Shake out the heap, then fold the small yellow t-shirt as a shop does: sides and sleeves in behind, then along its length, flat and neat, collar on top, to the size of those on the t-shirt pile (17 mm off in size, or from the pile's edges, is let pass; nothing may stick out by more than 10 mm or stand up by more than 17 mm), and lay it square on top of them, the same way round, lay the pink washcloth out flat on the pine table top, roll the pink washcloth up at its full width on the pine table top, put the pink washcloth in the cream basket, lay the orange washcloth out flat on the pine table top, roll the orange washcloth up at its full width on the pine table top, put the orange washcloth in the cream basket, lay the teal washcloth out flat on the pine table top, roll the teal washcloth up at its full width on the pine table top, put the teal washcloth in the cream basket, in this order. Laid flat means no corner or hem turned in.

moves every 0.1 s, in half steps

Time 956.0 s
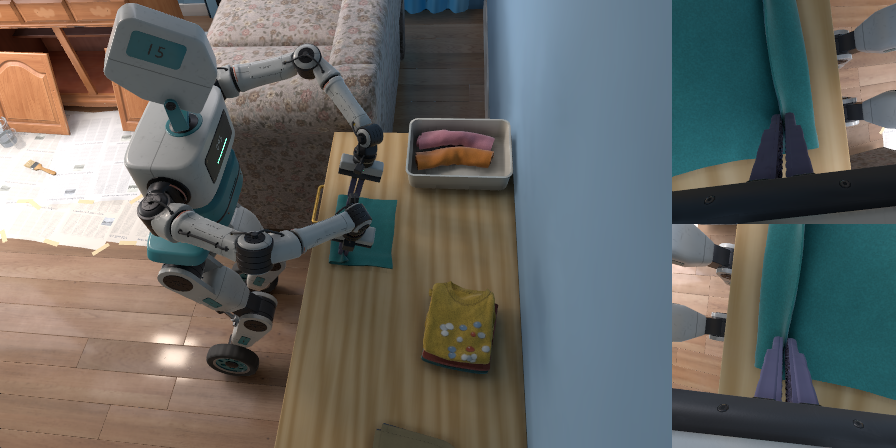C553 R463871503479594526596525488005e421782445 L469871547473594481404475513005e446781615

R502502499496500473500e481468474 L502502499499500474500
R502502499496500481500 L500502500498500480500
R500502500498500487500 L500500500497500485505
R500502500499500491500
hold
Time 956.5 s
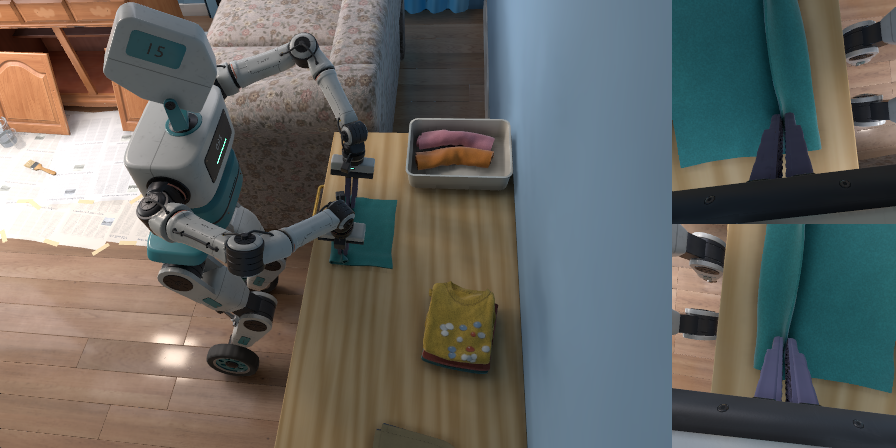C553 R463871503493597523599511487005e417776440 L469871547486597479401489513005e444775621

hold
L500502500502500499500
hold
hold
R507502500500500497517 L506500498500502497516
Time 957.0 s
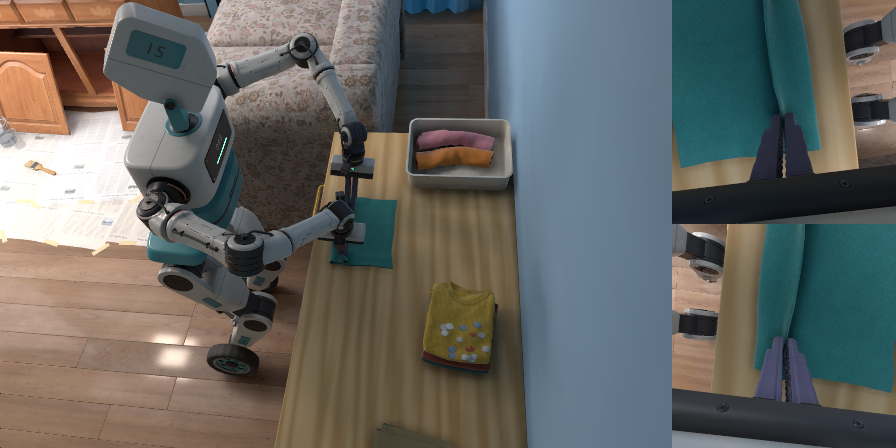C553 R463871503493597523599510487005e417776440 L469871547487597479401489513005e444775620

R512502499499500496500 L510498497498502494500
R512500499500500493500 L510498497497500492500
R510500500500500493500 L509500499498498494500
R507498500499500496500 L506500498499500496500
hold
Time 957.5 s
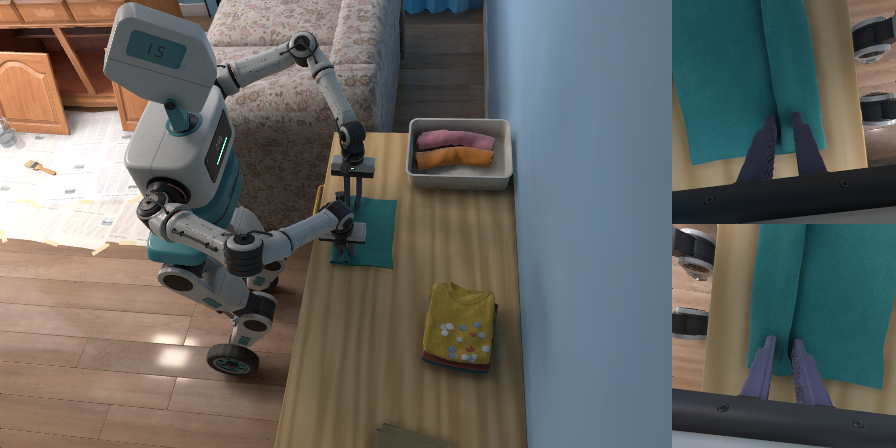C553 R465871503498597523599506487022e417776440 L471871546492597478401495514021e444774621

hold
L500500500
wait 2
R500486500498500494500 L500488500501498494500
R500474500498500487500 L500474500499498488500
R498468501500500486500 L500468500498500487500
R498472501499500488500 L501472502498500487500
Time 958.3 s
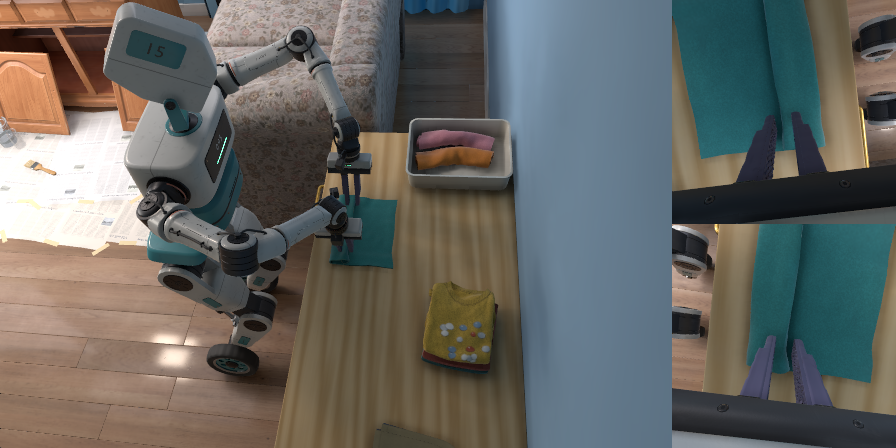C553 R465866503505597522599498487022e414772438 L471866546498597477401502513021e442769623

R500484500500500493500 L503484500
R500494500 L500494500500500497500
hold
hold
R508500501500500503485 L508500497501500502486
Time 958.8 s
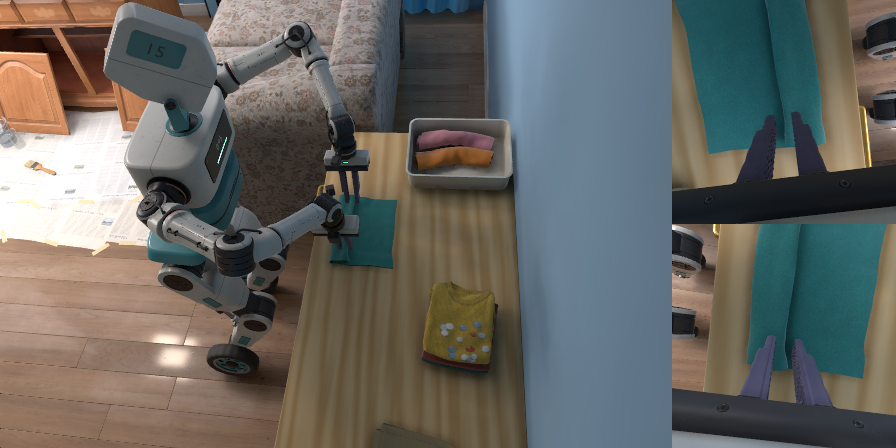C553 R465864503508597522599495487022e413770437 L471864546502597477401506513021e441767624

R518500502499502506500 L515500494502500506500
R525500504499500508500 L521500492503500510500
R525500504498500511500 L523500491503500510500
R520502503498500511500 L519502492503500510500
R511506502499500508500 L509506496501500509500
